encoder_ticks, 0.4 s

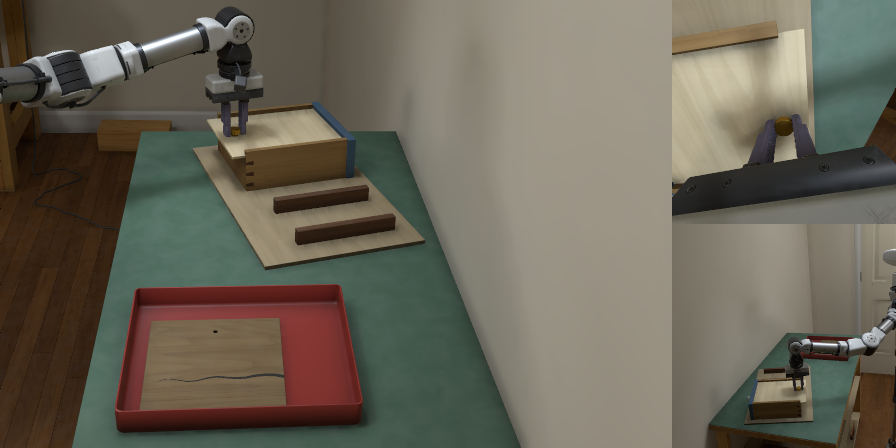R joints -32 73 61 53 123 101 -87, 906 108 103, 0 1 -100, -96 27 1, 23. Torso joints 666. Base. Camera -182 -1336 865, 61 63 -48, 73 -68 4
1686,2874,2738,2649,3443,3202,1056,23,666,0,0,2048

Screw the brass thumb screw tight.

1674,2898,2798,2648,3386,3178,1687,0,668,0,0,2048
